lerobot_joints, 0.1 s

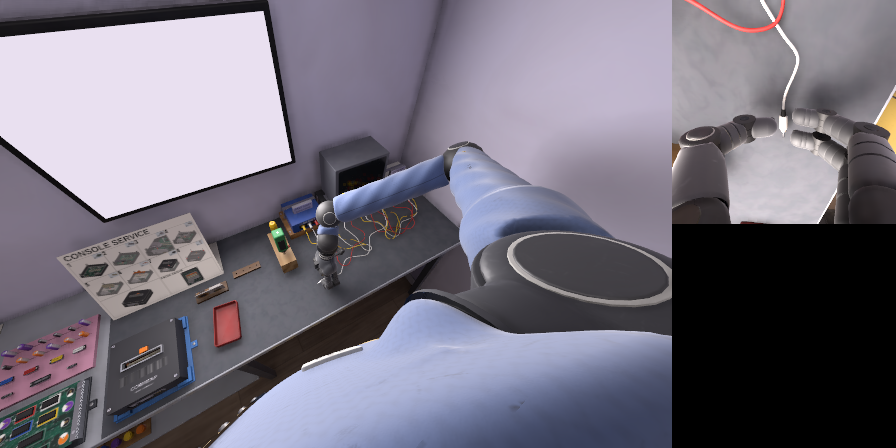R joints 61 48 -100 117 -63 -28 -31, 510 -196 25, -1 10 -99, -100 -5 1, 16, tips 0 -20 159, 15 19 160, -15 19 160. Torso joints 937. Base. Head -29 52. Camera 123 -43 926, 54 -29 -79, -48 -88 0
{"j1.pos": 61.0, "j2.pos": 47.9, "j3.pos": -100.1, "j4.pos": 116.5, "j5.pos": -63.3, "j6.pos": -28.2, "j7.pos": -30.9, "grip.pos": 11, "thumb_x.pos": 0.0, "thumb_y.pos": -19.9, "thumb_z.pos": 158.8, "index_x.pos": 15.2, "index_y.pos": 18.6, "index_z.pos": 159.8, "middle_x.pos": -15.2, "middle_y.pos": 18.8, "middle_z.pos": 160.2, "t1.pos": 937.1, "forward.pos": 0.0, "left.pos": 0.0, "turn_left.pos": 0.0, "pan.pos": -28.6, "tilt.pos": 51.6}

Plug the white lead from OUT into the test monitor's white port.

{"j1.pos": 60.9, "j2.pos": 47.5, "j3.pos": -100.4, "j4.pos": 116.2, "j5.pos": -62.9, "j6.pos": -28.7, "j7.pos": -33.5, "grip.pos": 11, "thumb_x.pos": 0.0, "thumb_y.pos": -19.8, "thumb_z.pos": 158.9, "index_x.pos": 15.2, "index_y.pos": 19.0, "index_z.pos": 159.7, "middle_x.pos": -15.2, "middle_y.pos": 19.3, "middle_z.pos": 160.1, "t1.pos": 937.1, "forward.pos": 0.1, "left.pos": 0.0, "turn_left.pos": 0.0, "pan.pos": -28.7, "tilt.pos": 51.6}
